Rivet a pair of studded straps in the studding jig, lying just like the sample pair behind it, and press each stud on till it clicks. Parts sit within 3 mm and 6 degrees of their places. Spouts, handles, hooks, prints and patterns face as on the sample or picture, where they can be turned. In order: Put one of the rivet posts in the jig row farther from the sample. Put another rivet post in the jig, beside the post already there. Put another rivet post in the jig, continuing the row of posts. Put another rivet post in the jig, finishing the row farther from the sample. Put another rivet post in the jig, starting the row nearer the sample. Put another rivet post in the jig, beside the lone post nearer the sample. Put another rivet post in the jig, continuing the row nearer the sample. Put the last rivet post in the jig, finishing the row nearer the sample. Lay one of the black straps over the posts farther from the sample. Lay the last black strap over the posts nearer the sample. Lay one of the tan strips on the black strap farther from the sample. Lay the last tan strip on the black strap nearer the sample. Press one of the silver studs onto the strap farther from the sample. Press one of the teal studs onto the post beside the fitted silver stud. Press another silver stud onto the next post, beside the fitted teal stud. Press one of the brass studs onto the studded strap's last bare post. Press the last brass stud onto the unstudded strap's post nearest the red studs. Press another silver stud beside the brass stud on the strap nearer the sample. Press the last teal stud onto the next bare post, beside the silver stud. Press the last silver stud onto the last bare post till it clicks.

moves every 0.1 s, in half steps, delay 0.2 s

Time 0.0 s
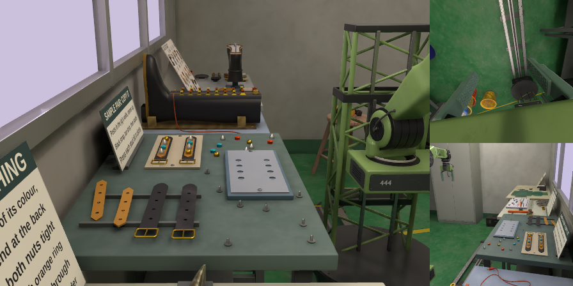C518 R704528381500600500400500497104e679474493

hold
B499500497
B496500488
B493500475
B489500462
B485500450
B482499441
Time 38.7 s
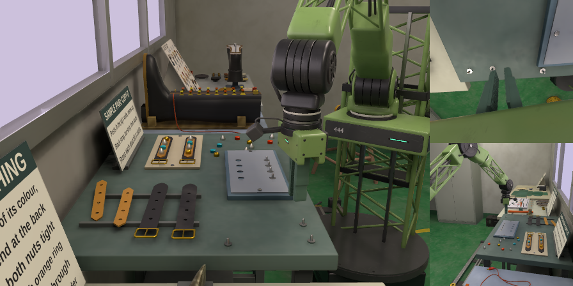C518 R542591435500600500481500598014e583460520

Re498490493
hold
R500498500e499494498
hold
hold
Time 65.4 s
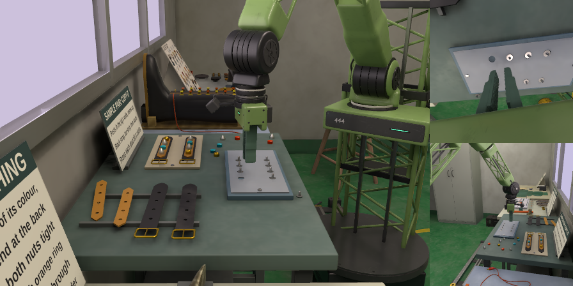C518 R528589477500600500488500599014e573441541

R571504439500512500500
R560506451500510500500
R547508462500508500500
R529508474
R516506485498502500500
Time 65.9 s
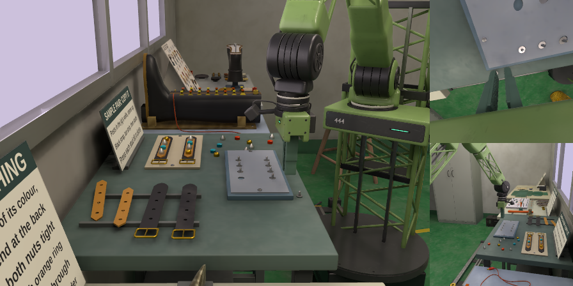C518 R546590463499600501498499600014e584443532

R508504494
hold
hold
hold
hold
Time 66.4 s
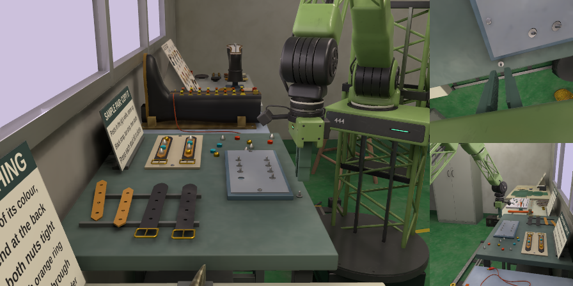C518 R548591460500600500499500600014e585444531

R500508500
R500520498
R500534498
R502540499
R502532500
R500520500
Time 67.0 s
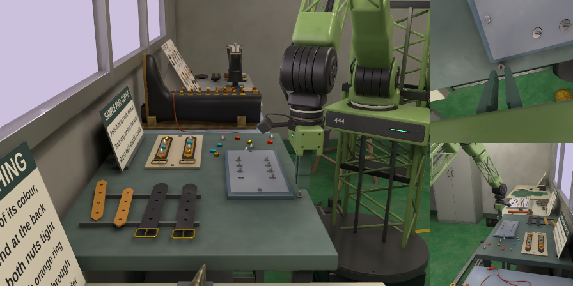C518 R548598460500600500499500600014e584447528

R500510500
hold
hold
R500500500500500500486
hold
hold
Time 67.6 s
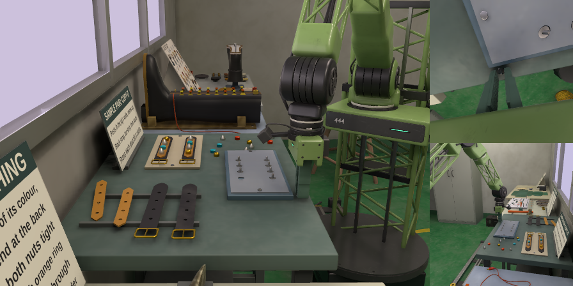C518 R548600460500600500499500600014e583449526

hold
hold
hold
hold
hold
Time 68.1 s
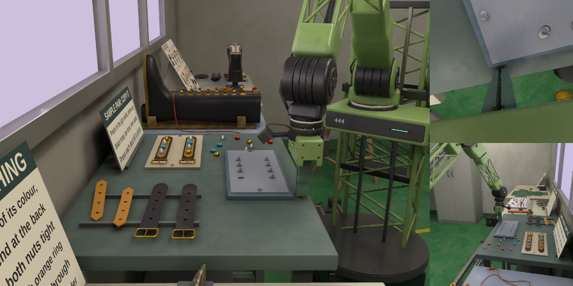C518 R548600460500600500499500600003e583449526

R500490500
R500478500
R495458503
R488448505
R471452517
R450470527
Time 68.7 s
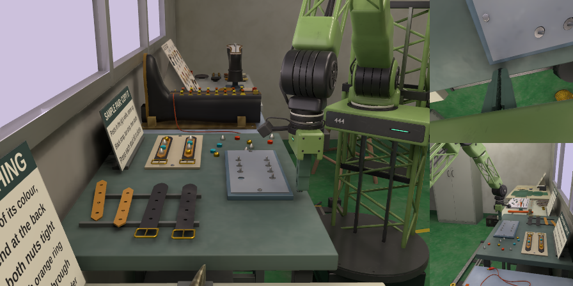C518 R547593461500600500499500600003e584444530

R429488538
R419496544
R416500547
R423502543
R438502534
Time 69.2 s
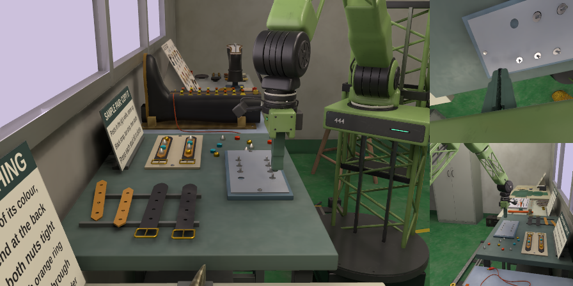C518 R529589471500600500499500600003e574443538

R450502527
R467500518
R481500512
hold
hold
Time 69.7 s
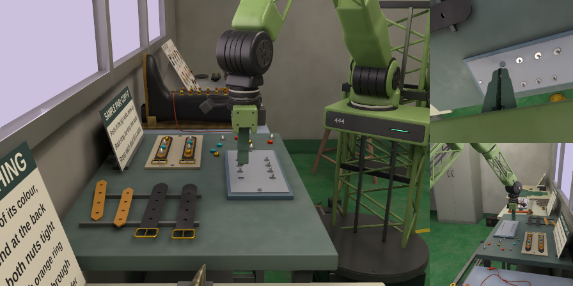C518 R518589477500600500499500600003e567444542

R500500500
hold
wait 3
R504512499
R508524500
R510534500
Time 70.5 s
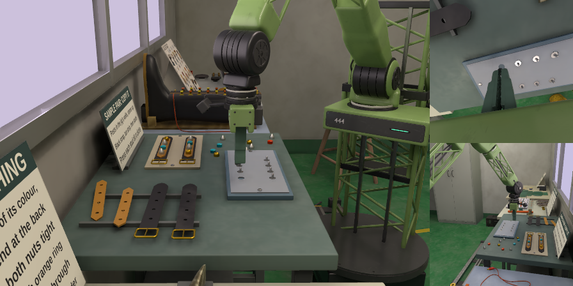C518 R518591477500600500499500600003e567444542

R508534500
R504528499
R500516500
R500506500
R500502500
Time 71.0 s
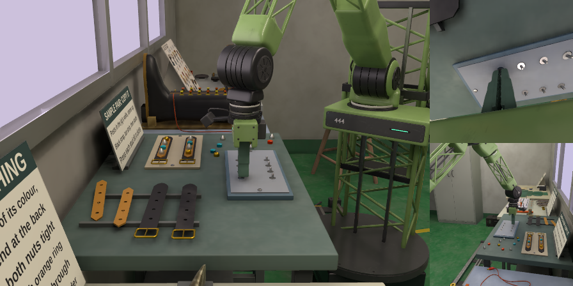C518 R519597477500600500499500600003e566448539

hold
hold
R500500500500500500510
R500500500500500500508
hold
hold
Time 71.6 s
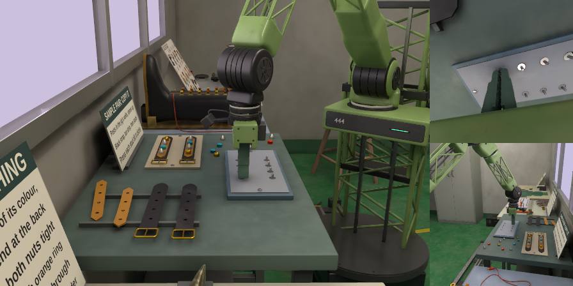C518 R519597477500600500499500600014e566448539

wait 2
R500488500
R498474500500500500526
R493458494500496500500
R485454484500486500500
R471466466500460498500
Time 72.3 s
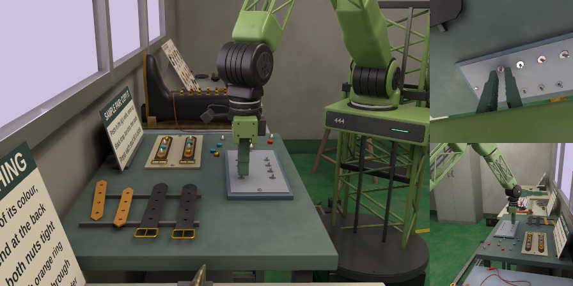C518 R519592477500600500498500600024e567445540

R459484451500434500500
R450498442500422500500
R451498440500418500500
R449502440500418500500
R449502440500418502500
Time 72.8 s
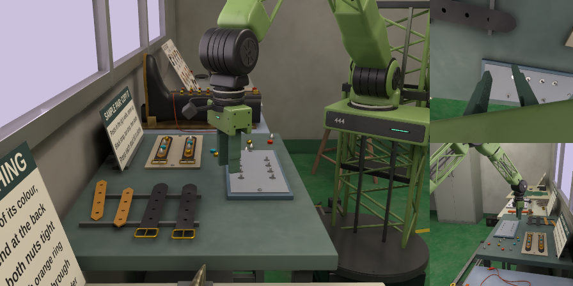C518 R507588463500600500438500578040e563452536

R449500442500418502500
R449504442500420500500
R453506447500426500500
R462506453498436500500
R473506467498454500500
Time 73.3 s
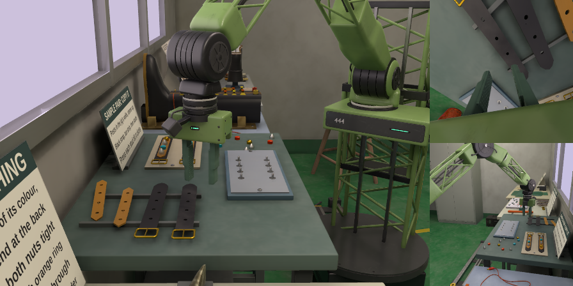C518 R495588449500600501403500524040e556466527

R482506481500472502500
R492504492500486502500
hold
hold
hold
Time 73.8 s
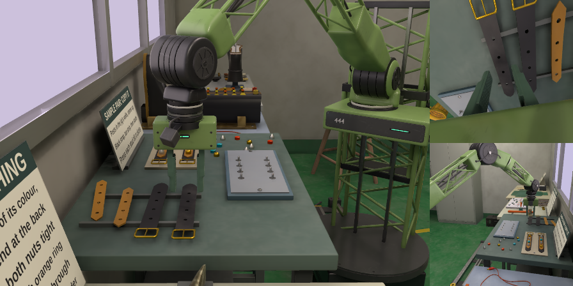C518 R491589444500600500400500499040e553472525

hold
R500510498
R500520498
R500534500500498500500
R500540500
R500536500
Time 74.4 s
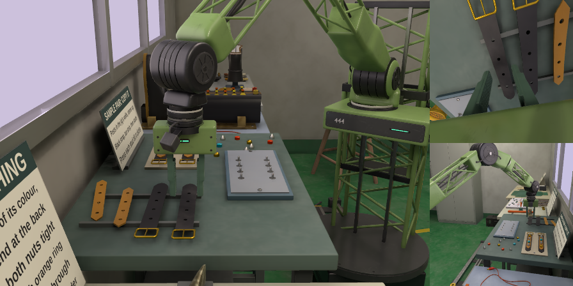C518 R491593444500600500400500499040e553474524

R500524500
R500510500
R500504500
hold
R500500500500500500488
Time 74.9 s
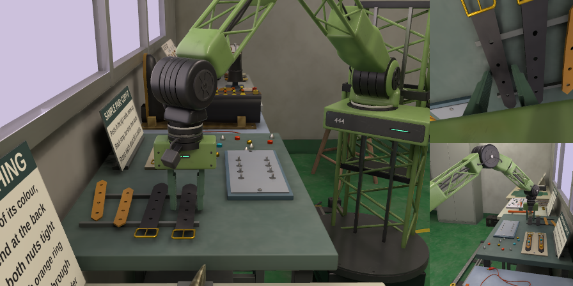C518 R491599443500600500400500498040e552477522

R500500500
hold
hold
R500500500500500500496
hold
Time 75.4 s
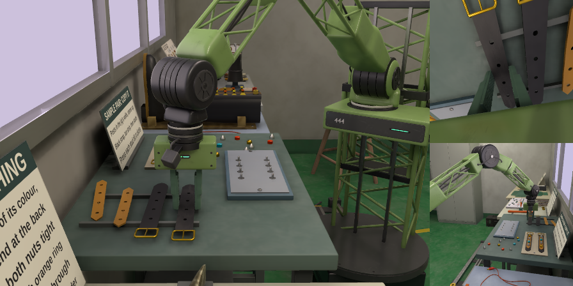C518 R491599444500600500400500498030e552477522

hold
R500488500
R500474502
R505454505
R511444513
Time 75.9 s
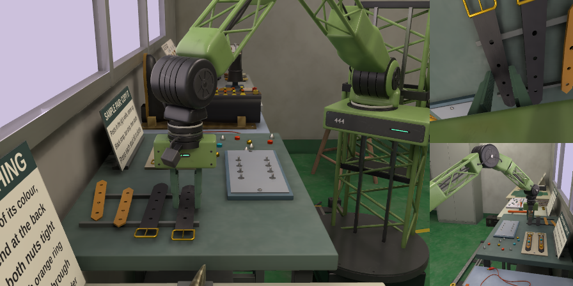C518 R491595444500600500400500498030e552475523

R531454532
R549472551
R564488567
R571496578
R574498582
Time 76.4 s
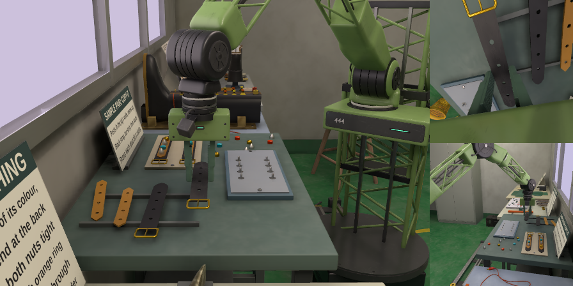C518 R500587454499600500400499498030e559460531

R576500583
R577500581
R577500581
R573498578
R568500573
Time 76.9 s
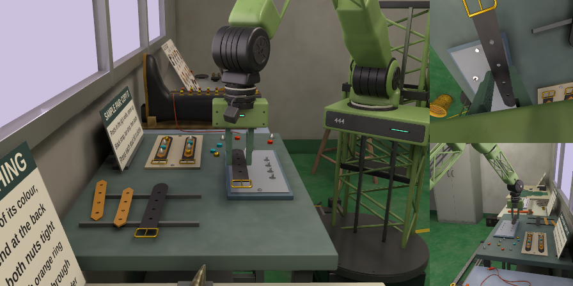C518 R520587476499600500400499499030e570442542

R557504560
R544508548
R529508532
R518506519
hold
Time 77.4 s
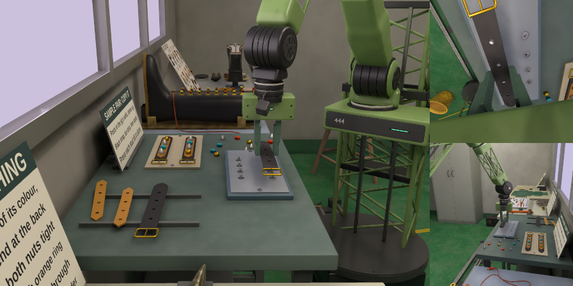C518 R535588491499600500400499498030e576434549

hold
hold
R500500500
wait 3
R500508500
R500516500502502500500
R500522500
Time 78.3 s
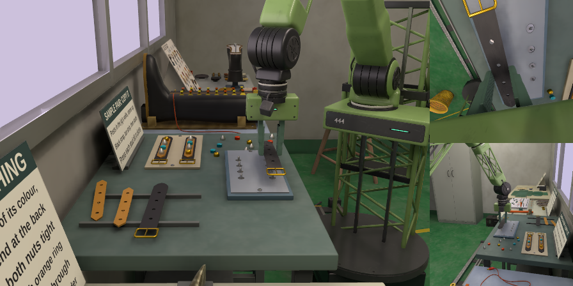C518 R535588492500600500400500498030e576434549

R502524500
R500522500
R500522500
R500518500
R500514500
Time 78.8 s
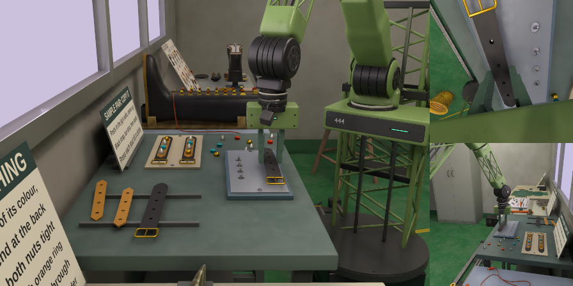C518 R535594492499600501400499499030e574437545

hold
hold
hold
R500500500500500500510
R500500500500500500505
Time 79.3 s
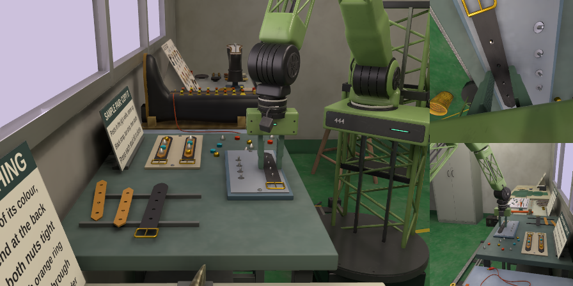C518 R535597492499600501400499499030e574438544

hold
hold
hold
hold
R500488500
R500476500500500500504
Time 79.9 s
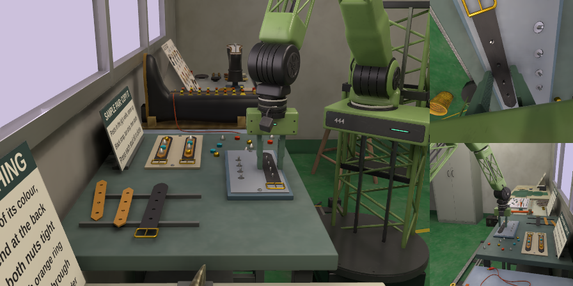C518 R535597492499600501400499499035e574438544

R493462494
R483458487
R462468472
R441484454
R424500440
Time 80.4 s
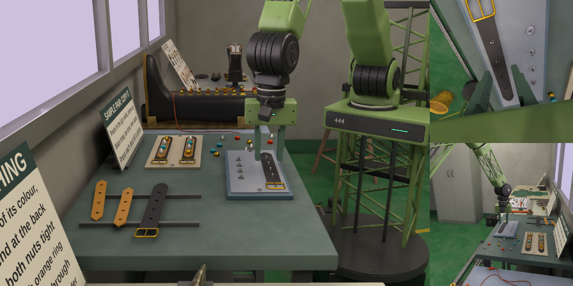C518 R533588490499600501400499499039e575435547

R419502437
R414500433
R414500433
R414502433498500500500
R414502433
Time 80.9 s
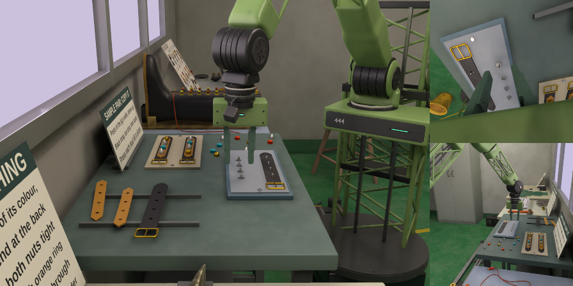C518 R512587474500600501400500499039e564448540

R414502433
R416500434
R417502436
R424504442
R438506452
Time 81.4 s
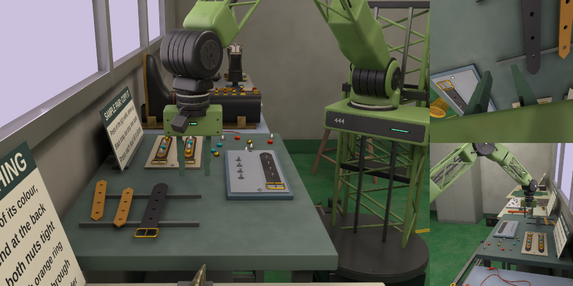C518 R489587456500600501400500499039e551467531

R452506461
R467506473
R479506484
R491504494
hold
